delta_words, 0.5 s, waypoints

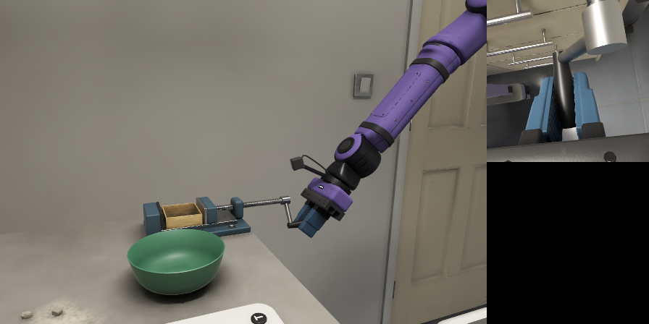R 130 284 678, -61 76 -22, -34 0 94, 15. Camera 1176, 0 21 98, 100 0 0

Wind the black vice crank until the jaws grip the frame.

R left 8 up 95 away 15 tipaway 0 close 5
